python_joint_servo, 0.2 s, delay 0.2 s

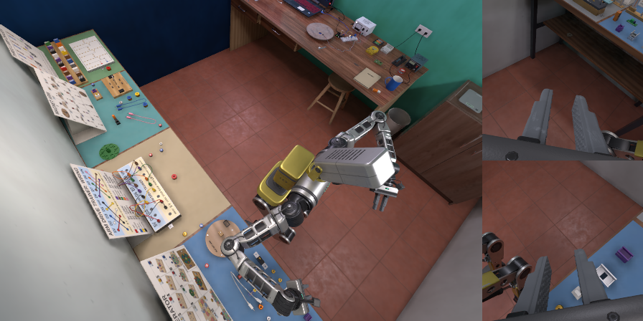R joints 123 120 -94 117 118 -90 136, 282 -421 209, 44 50 -75, 75 -66 -1, 28. L joints 115 77 -113 134 -70 31 -18, 383 123 205, 36 -76 -53, -90 -43 0, 24. Torso joints 307. Base. Camera -26 -599 1245, -24 41 -88, 78 62 8
right.servo_j([2.141, 2.101, -1.646, 2.044, 2.059, -1.574, 2.380])
right.gripper.move(0.028)
left.servo_j([2.006, 1.350, -1.970, 2.343, -1.229, 0.537, -0.307])
left.gripper.move(0.024)
torso.move(0.307)
base.move(0.000, 0.000, 0.000)

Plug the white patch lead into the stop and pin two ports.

right.servo_j([2.140, 2.101, -1.646, 2.044, 2.058, -1.572, 2.380])
left.servo_j([2.005, 1.349, -1.971, 2.342, -1.228, 0.536, -0.308])
base.move(0.009, 0.000, 0.009)
